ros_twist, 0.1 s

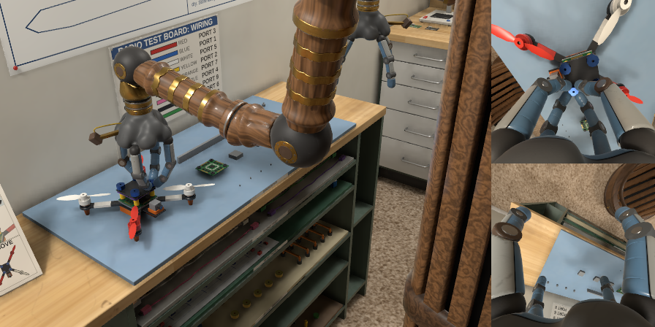R 602 -353 1061, 0 0 -100, 0 100 0, 195, tips 0 -110 179, 109 0 179, 0 109 179, -109 0 179. L 586 347 955, 0 0 -100, 70 72 0, 16, tips 0 17 179, 17 0 178, 1 -18 179, -19 0 179. Base. Camera -449 736 1598, 73 -47 -49, -55 -83 -3

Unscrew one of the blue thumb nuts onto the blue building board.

right_twist: {linear: {x: 0.000, y: 0.000, z: 0.000}, angular: {x: 0.00, y: 0.00, z: 0.00}}
right_gripper: {position: 0.195}
right_thumb: {thumb_x: 0.000, thumb_y: 0.000, thumb_z: 0.000}
right_index: {index_x: 0.000, index_y: 0.000, index_z: 0.000}
right_middle: {middle_x: 0.000, middle_y: 0.000, middle_z: 0.000}
right_ring: {ring_x: 0.000, ring_y: 0.000, ring_z: 0.000}
left_twist: {linear: {x: 0.004, y: -0.007, z: -0.001}, angular: {x: -0.08, y: 0.03, z: 1.86}}
left_gripper: {position: 0.001}
left_thumb: {thumb_x: 0.000, thumb_y: -0.014, thumb_z: -0.007}
left_index: {index_x: -0.011, index_y: 0.001, index_z: 0.007}
left_middle: {middle_x: 0.002, middle_y: 0.018, middle_z: -0.003}
left_ring: {ring_x: 0.025, ring_y: 0.007, ring_z: -0.007}
cmd_vel: {linear: {x: 0.000, y: 0.000}, angular: {z: 0.00}}
